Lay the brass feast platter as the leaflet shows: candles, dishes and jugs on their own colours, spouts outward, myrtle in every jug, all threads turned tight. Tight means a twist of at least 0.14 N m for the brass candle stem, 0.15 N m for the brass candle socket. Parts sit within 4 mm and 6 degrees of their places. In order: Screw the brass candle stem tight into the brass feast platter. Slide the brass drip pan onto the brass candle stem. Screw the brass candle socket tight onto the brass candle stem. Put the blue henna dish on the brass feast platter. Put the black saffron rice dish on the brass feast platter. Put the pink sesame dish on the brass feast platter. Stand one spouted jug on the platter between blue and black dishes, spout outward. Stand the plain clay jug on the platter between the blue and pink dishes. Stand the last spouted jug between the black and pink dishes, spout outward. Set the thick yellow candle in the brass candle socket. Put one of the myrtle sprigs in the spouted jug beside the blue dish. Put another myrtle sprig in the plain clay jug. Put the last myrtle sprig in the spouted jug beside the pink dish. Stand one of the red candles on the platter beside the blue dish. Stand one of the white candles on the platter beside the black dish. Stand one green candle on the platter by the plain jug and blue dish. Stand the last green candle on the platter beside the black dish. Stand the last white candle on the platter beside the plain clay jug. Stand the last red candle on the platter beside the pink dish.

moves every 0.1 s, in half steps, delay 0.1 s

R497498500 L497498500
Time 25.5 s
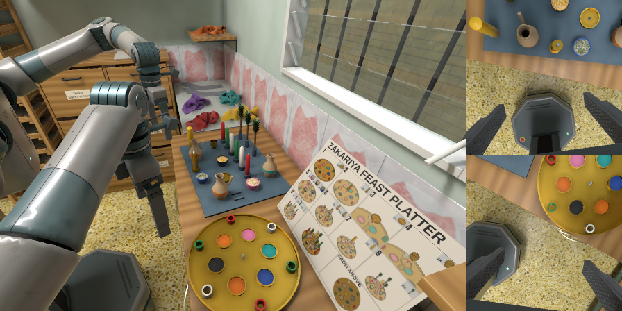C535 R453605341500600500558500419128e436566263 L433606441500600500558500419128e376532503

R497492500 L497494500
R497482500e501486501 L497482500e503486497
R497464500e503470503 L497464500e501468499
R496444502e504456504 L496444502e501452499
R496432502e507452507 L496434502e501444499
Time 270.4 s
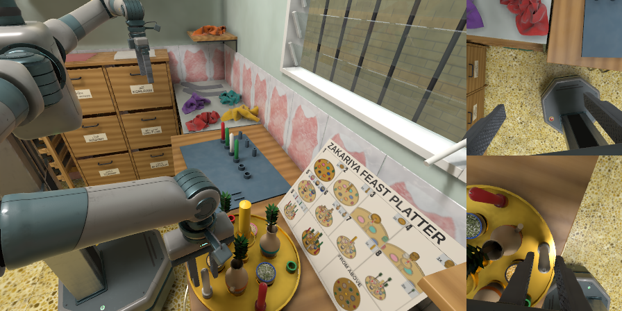C535 R483637320500600500410500456034e412543281 L401581521500600500551500414128e347512587

hold
hold
hold
R496498502
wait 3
R497482503
R497464503
R497438503
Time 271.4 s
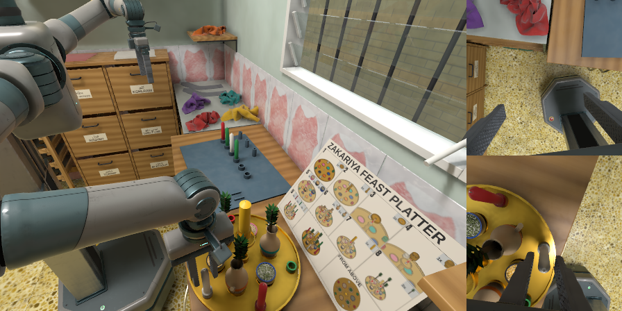C535 R483637320500600500410500456034e412543281 L401581521500600500551500414128e347512587

R492418509
R480410536e487500496
R462416569e494502497
R449436600e511504503
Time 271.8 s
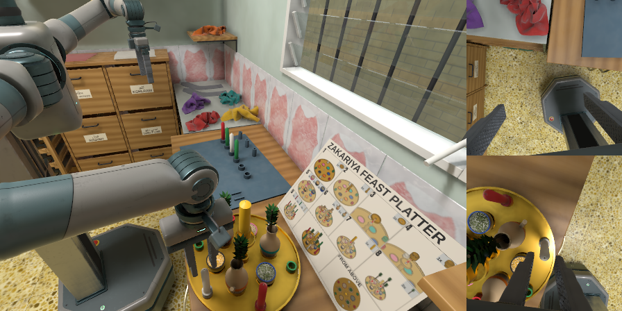C535 R481625323500600500410500457034e409543280 L401581521500600500551500414128e347512587

R439458619e528502508
R437480630e546502513
R438492634
R451500638
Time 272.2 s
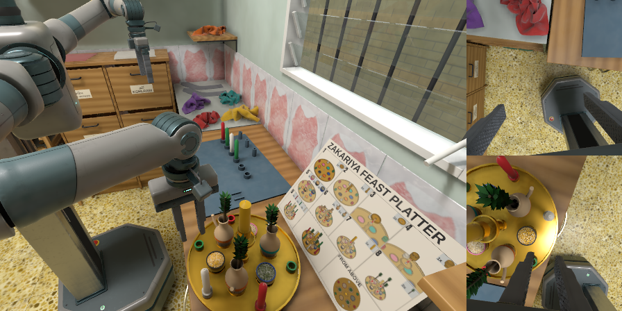C535 R473618341500600499410500456034e415543281 L401581521500600500551500414128e347512587

R464504642
R479504646
R494504649
R508504648
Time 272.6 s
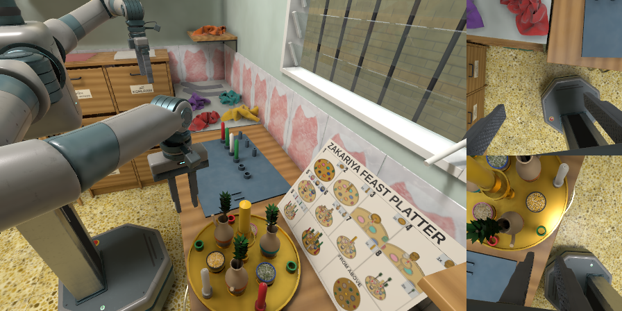C535 R468619364500600499410500457034e434542290 L401581521500600500551500414128e347511587

R516504648
R526504647
R533504645e633500624 Le499502501
R542504642
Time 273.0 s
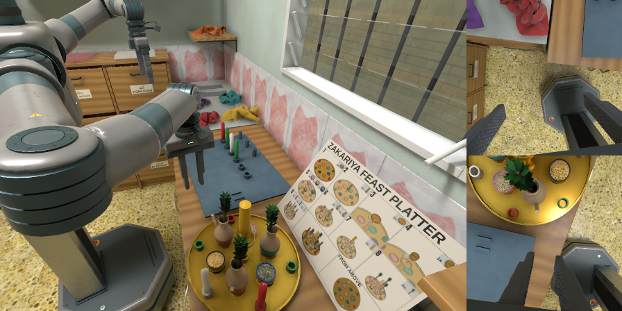C535 R471620387500600499410499457034e457543307 L401581521500600500551500414128e347511587

R546504640
R550504639
R554504637
R557504637
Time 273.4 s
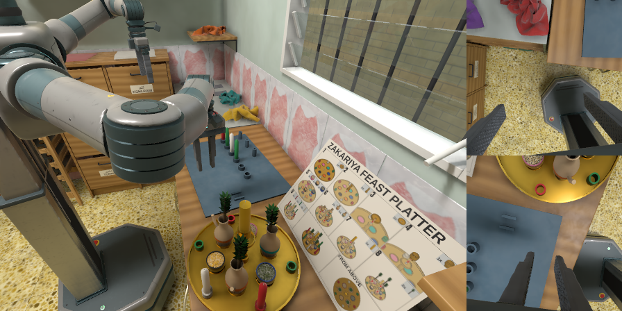C535 R479621409499600499410499457034e473543328 L401581521500600500551500414128e347511587

R558502636e565500631
R558502636e557498634
R560502634
R560504634
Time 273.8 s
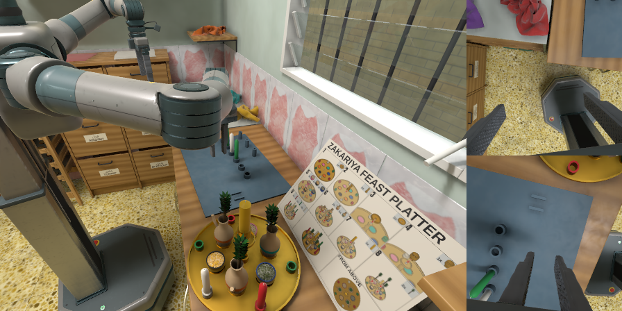C535 R488622428499600499410499457034e481544344 L401581521500600500551500414128e347511587

R560504632
R555504622
R548502606
R537502585
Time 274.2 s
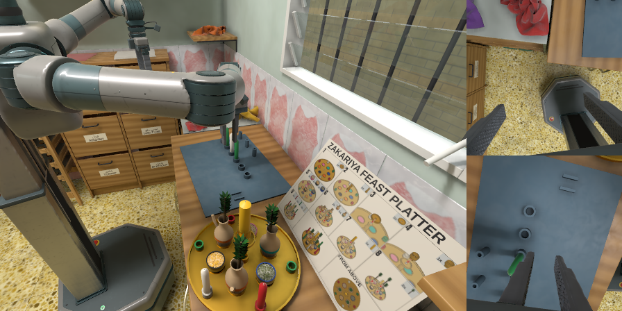C535 R498623451499600499410499457034e488545370 L401581521500600500551500414128e347511587

R527500564
R519500543
R512498525
R507498513
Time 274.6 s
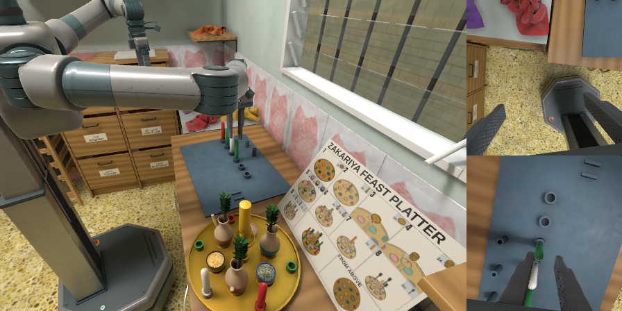C535 R503623462499600499410499456034e489545379 L401581521500600500551500414128e347511587

hold
hold
hold
hold
hold
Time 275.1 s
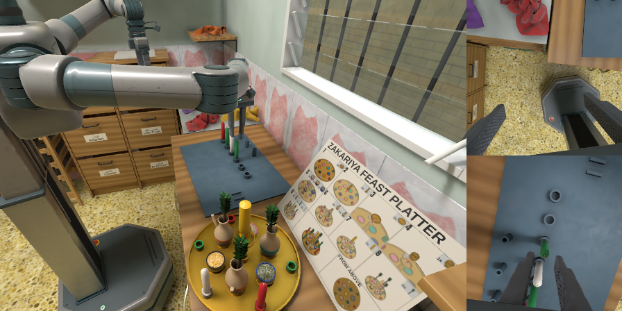C535 R504623463500600500410500456034e489545380 L401581521500600500551500414128e347511587

hold
R498500496
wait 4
R499514499
R497534500
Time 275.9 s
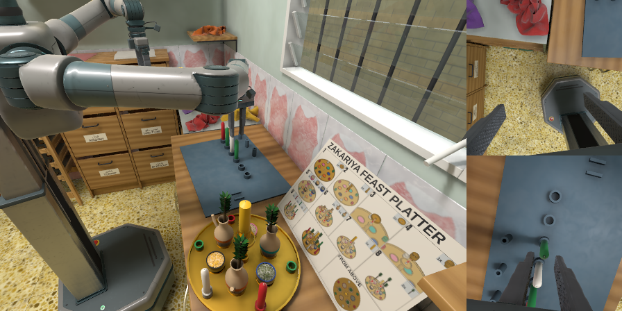C535 R504623463500600500410500456034e489546379 L401581521500600500551500414128e347511587

R497556500
R499566499
R497560497
R499544499e499518510
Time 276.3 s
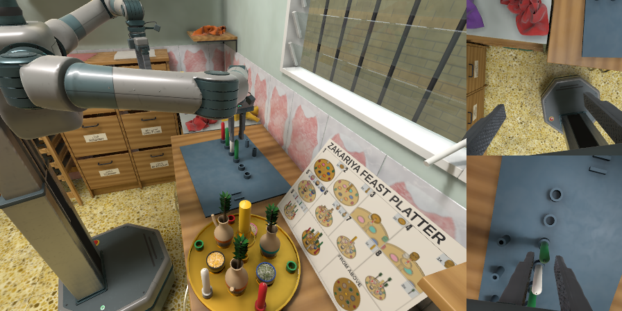C535 R504632463500600500410499456034e489551380 L401581521500600500551500414128e347511587

R499526499
R499514499
hold
hold
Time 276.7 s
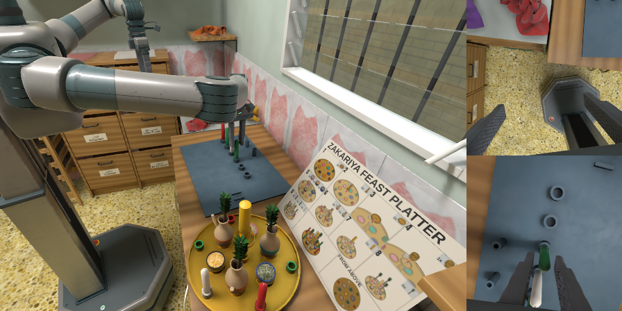C535 R504636463500600500410500456034e488552381 L401581521500600500551500414128e347511587

hold
R499498499500500500466
hold
hold
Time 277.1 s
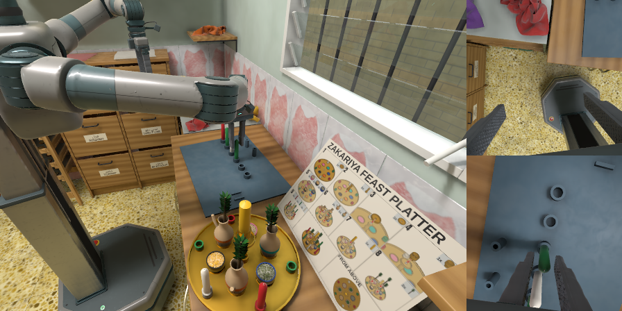C535 R504637463500600500410500456018e488552381 L401581521500600500551500414128e347511587

hold
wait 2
R499486499
R499472499
R500446497
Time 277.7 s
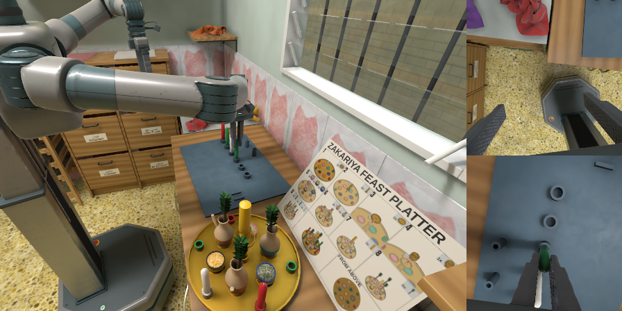C535 R504636463500600500410500456017e489551380 L401581521500600500551500414128e347511587

R504426490
R519406468
R535398443
R553410415
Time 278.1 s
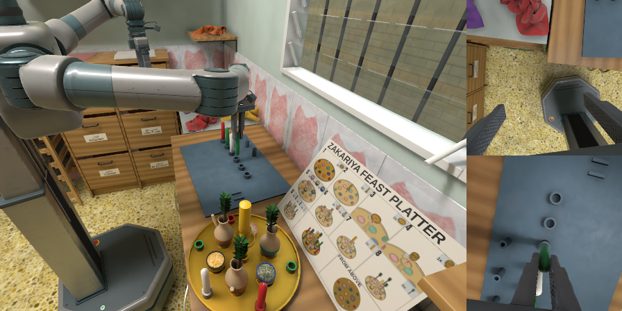C535 R506625460500600500410500456017e489547378 L401581522500600500551500414128e347511587

R564430395
R574452382
R578470378
R581482375
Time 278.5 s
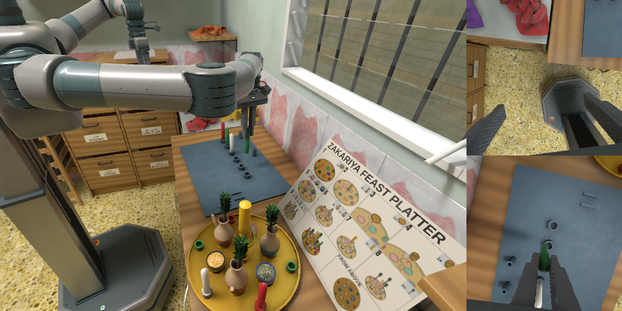C535 R517614442500600500410500456017e487541362 L401581521500600500551500414128e347511587

R582488374e483492431
R582490374
R580490372
R578490372
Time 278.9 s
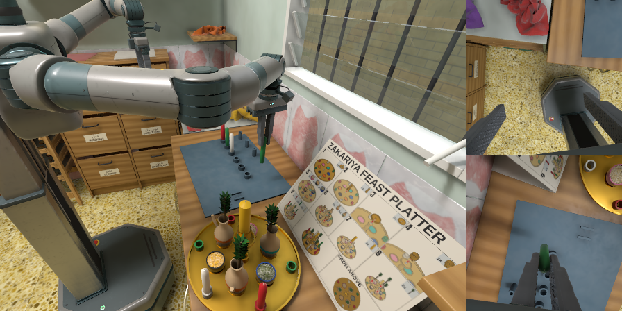C535 R531612422499600500410499456017e484540351 L401581521500600500551500414128e347511587

R575492370
R569492367
R563492364
R556490363
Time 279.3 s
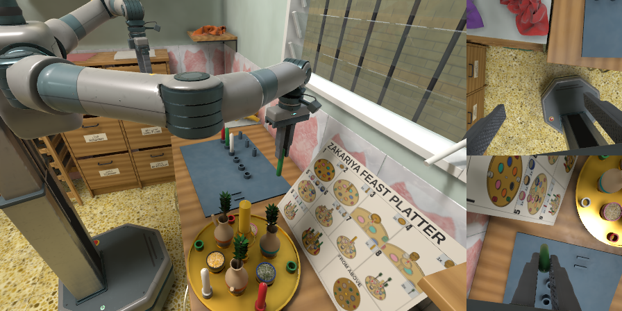C535 R543611401499600500410499456017e481540342 L401581521500600500551500414128e347511587

R549490359
R538490356
R523490354
R506490351e465494436 Le503504500
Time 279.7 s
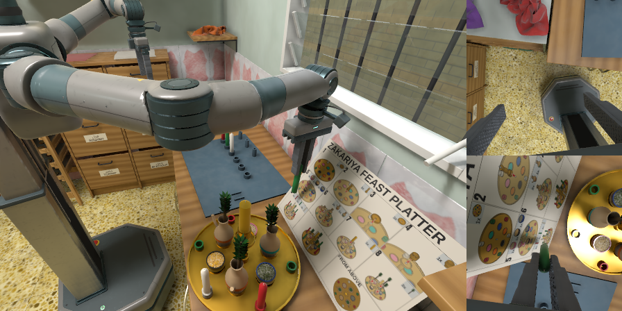C535 R550610379499600500410500456017e477540334 L401581521500600500551500414128e347511587

R489492352
R470496355
R454506360
R449526368
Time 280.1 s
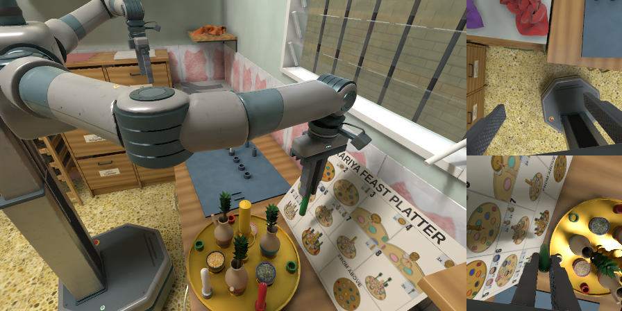C535 R547610355500600500410500456017e469540321 L401581521500600500551500414128e347511587

R450550378
R458570405
R470580433
R481576462
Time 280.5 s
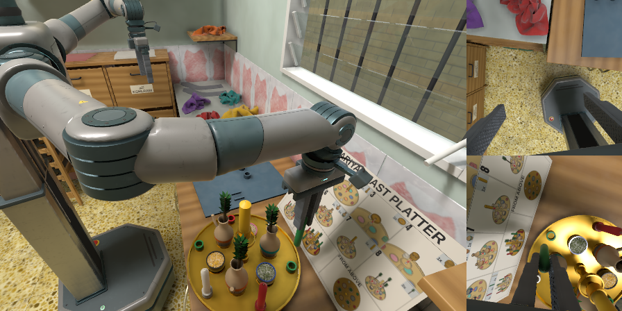C535 R540620338500600500410500456017e460543311 L401581521500600500551500414128e347512587

R488564480
R494544492
R496528496
hold
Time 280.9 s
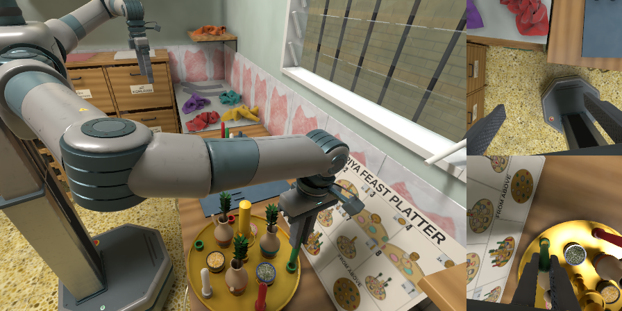C535 R539629336500600500410500456017e460545310 L401581521500600500551500414128e347512587

hold
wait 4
R496496502
R496496504
hold
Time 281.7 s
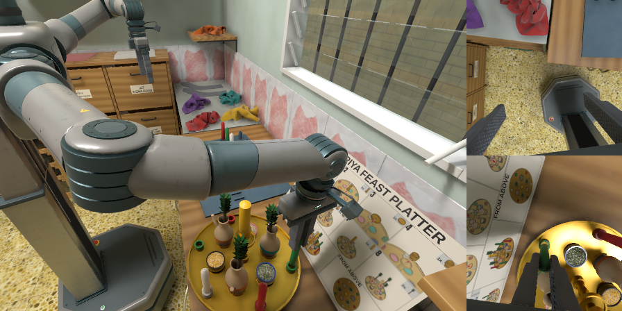C535 R539630336500600500410500456017e460545310 L401581521500600500551500414128e347512587

hold
hold
hold
R497502497
R497508497
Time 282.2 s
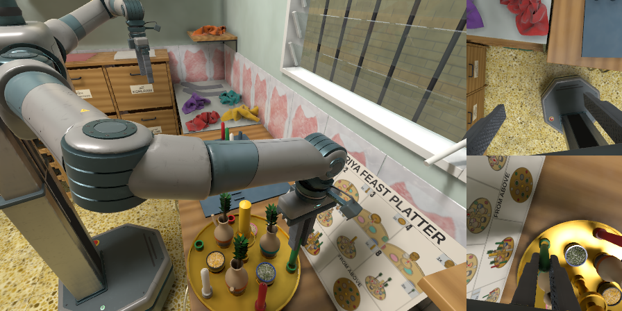C535 R539630336500600500410500456017e460545310 L401581521500600500551500414128e347512587

R497512497
R499514499
R497516500
R497518500
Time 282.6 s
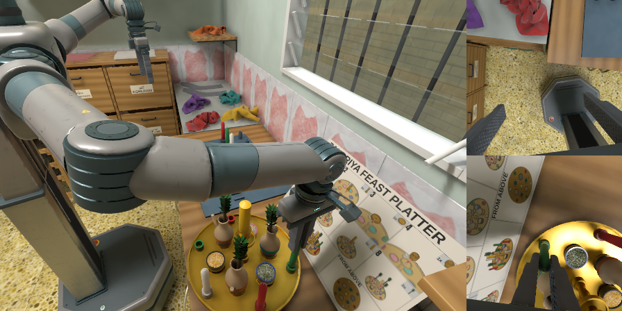C535 R539632336500600500410500456017e460546310 L401581521500600500551500414128e347512587

R497522500
R497522500
R499520501
R497514503
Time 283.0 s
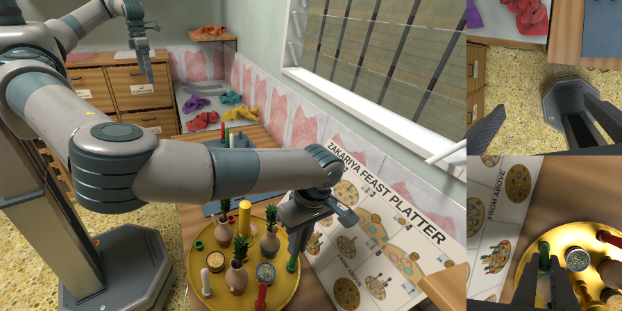C535 R539636336500600500410500456017e460547311 L401581521500600500551500414128e347512587

R496508502
hold
hold
R497500500500500500517
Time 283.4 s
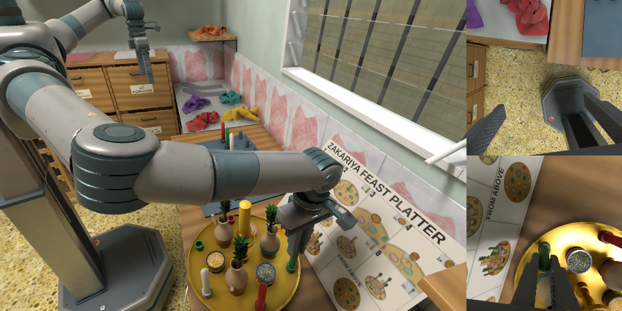C535 R539637336500600500410500456017e460548311 L401581521500600500551500414128e347512587

hold
hold
hold
hold
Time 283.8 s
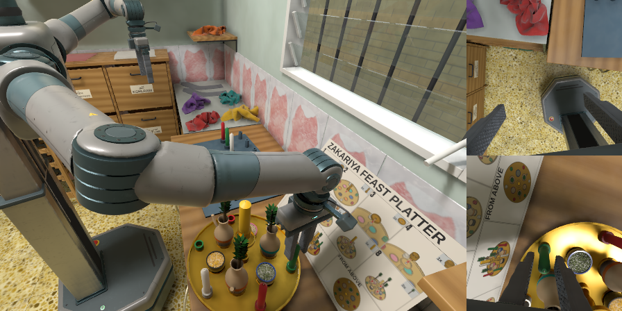C535 R539638336500600500410500456034e460548311 L401581521500600500551500414128e347512587

hold
R497480500
R497462500
R497434500
R496412502
R496384504500498500500e494468492
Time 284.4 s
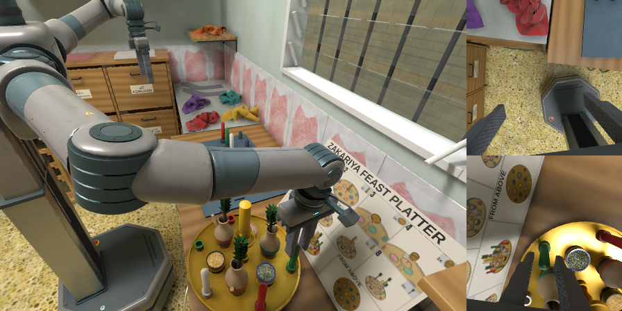C535 R539632336500600500410500456034e459546310 L401581521500600500551500414128e347512587

R495364509
R489356523500496500500
R484360543500494500500
R475378573500492500500
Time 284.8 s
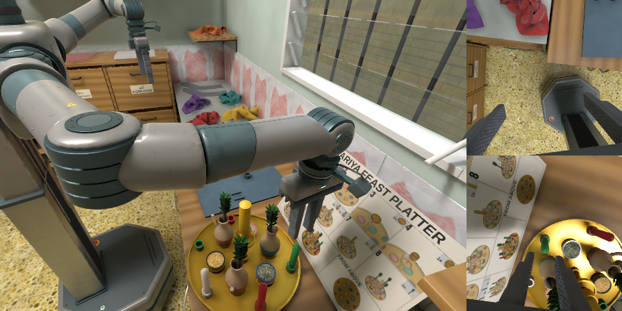C535 R539611338500600500411500455034e458540308 L401581521500600500551500414128e347511587

R467404598500492500500
R460438623499492501500
R455470637499492501500e531486535 Le501502499
R452498643500492503500
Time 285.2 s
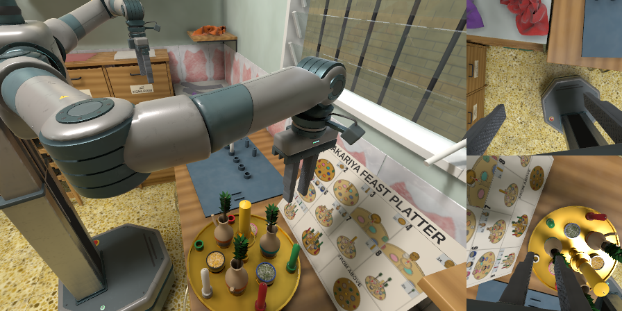C535 R535598350501600500412501452034e460538310 L401581521500600500551500414128e347511587

R452514645501492501500
R452522643501492501500
R451526644501492501500
R452528645501492501500
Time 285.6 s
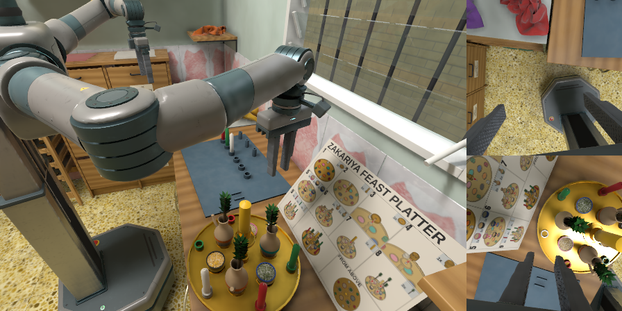C535 R528599373500600499415500448034e465537316 L401581521500600500551500414128e347511587

R452528645501492501500e548500571
R452528645500492500500
R452526645501492499500
R452526645501492499500
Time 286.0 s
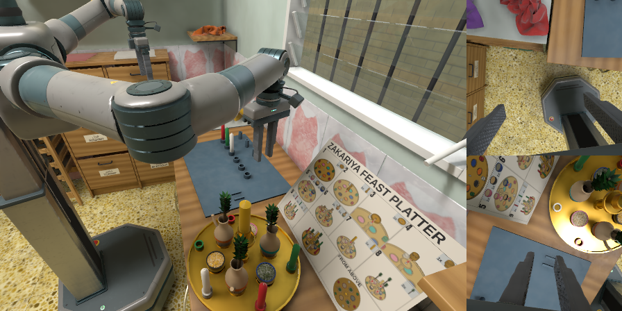C535 R522604396500600499417499444034e472538327 L401581521500600500551500414128e347511587

R451528644503492500500
R452528645501492501500
R452528645501492501500e545508615
R452526645500492500500
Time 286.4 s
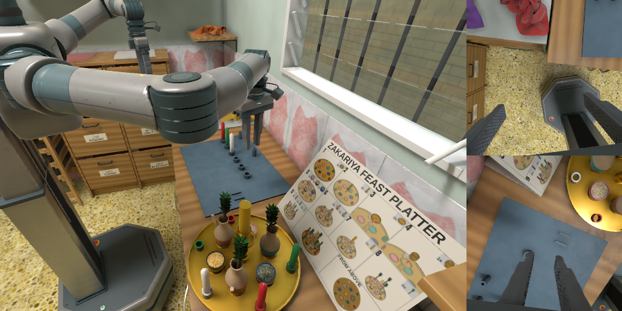C535 R514609422500600499420500440034e482539346 L401581521500600500551500414128e347511587

R452526645501492499500
R451528644501492499500
R452528643501492499500
R452528643503492500500
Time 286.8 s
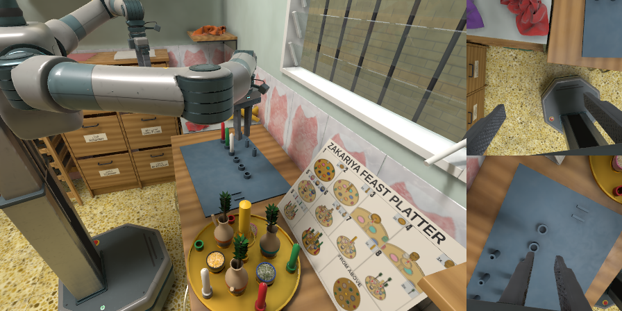C535 R508613442500600499422500437034e486540360 L401581521500600500551500414128e347511586

R454528644503492500500e513512640
R454528644501492501500e506512641
R454528641500492500500e498516642
R458524631501492499500
